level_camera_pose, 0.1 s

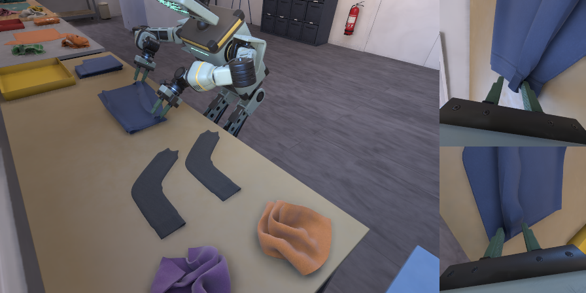R -468 587 1394, -42 85 -33, -67 -53 -52, 37. L -286 585 997, -60 64 -49, 50 77 40, 38. Base. Camera 626, 0 61 79, 100 0 0
R383647599458585467433447448037 L429646499440564451550577540038 B500500500

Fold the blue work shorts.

R384646599460586469432449447045 L430646501440564451550577540045
